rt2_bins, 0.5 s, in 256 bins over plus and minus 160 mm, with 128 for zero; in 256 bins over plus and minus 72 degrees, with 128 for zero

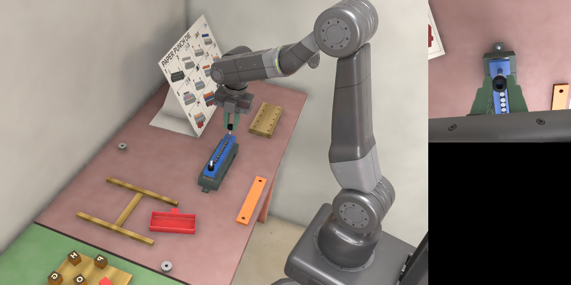R 510 -98 115, 0 0 -100, -97 -23 0, 18. Base. Camera 18 801 908, 40 -65 -65, -82 -57 7

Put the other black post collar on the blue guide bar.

0 128 128 118 128 128 128 255 128 128 128
